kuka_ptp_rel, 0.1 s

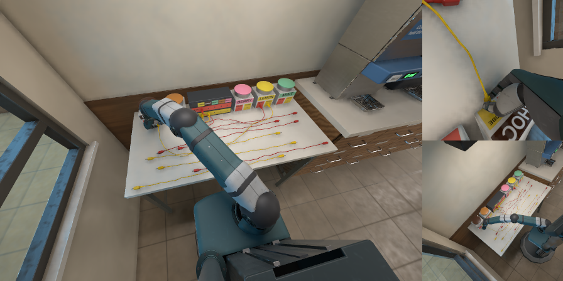R joints -33 63 56 36 -83, 688 373 34, 55 -35 -75, -14 85 -50, 2, tips 16 35 124, 16 59 126, 7 45 63. Torso joints 612. Base. Head -12 55. Camera 10 158 733, 56 -12 -82, -21 -98 0

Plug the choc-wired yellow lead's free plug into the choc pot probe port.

GRIP(0.0)
SET_thumb({thumb_x 0.1, thumb_y 3.1, thumb_z -1.5})
SET_index({index_x 0.9, index_y -3.5, index_z -1.9})
